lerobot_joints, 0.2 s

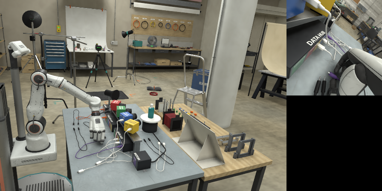R joints 8 1 122 -63 71 88, 485 -191 -2, 0 0 -100, -4 -100 0, 11, tips 24 44 155, 25 90 156, 9 61 105, -14 57 94, -30 55 85. Torso joints 309. Base. Camera 191 -1573 836, 38 87 -31, 92 -38 8
{"j1.pos": 7.9, "j2.pos": 1.4, "j3.pos": 122.1, "j4.pos": -63.3, "j5.pos": 71.2, "j6.pos": 88.1, "grip.pos": 8, "thumb_x.pos": 24.4, "thumb_y.pos": 43.7, "thumb_z.pos": 154.8, "index_x.pos": 24.7, "index_y.pos": 90.0, "index_z.pos": 155.9, "middle_x.pos": 8.5, "middle_y.pos": 61.2, "middle_z.pos": 104.7, "ring_x.pos": -14.1, "ring_y.pos": 57.0, "ring_z.pos": 93.8, "little_x.pos": -30.1, "little_y.pos": 55.1, "little_z.pos": 84.6, "t1.pos": 309.2, "forward.pos": 0.0, "left.pos": 0.0, "turn_left.pos": 0.0}

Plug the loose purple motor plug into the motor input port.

{"j1.pos": 7.9, "j2.pos": 1.5, "j3.pos": 122.1, "j4.pos": -63.1, "j5.pos": 71.0, "j6.pos": 88.1, "grip.pos": 4, "thumb_x.pos": 24.4, "thumb_y.pos": 47.7, "thumb_z.pos": 154.8, "index_x.pos": 24.7, "index_y.pos": 86.0, "index_z.pos": 156.9, "middle_x.pos": 8.4, "middle_y.pos": 61.4, "middle_z.pos": 105.0, "ring_x.pos": -14.2, "ring_y.pos": 57.3, "ring_z.pos": 93.3, "little_x.pos": -29.6, "little_y.pos": 55.1, "little_z.pos": 84.7, "t1.pos": 309.0, "forward.pos": 0.1, "left.pos": 0.0, "turn_left.pos": 0.0}
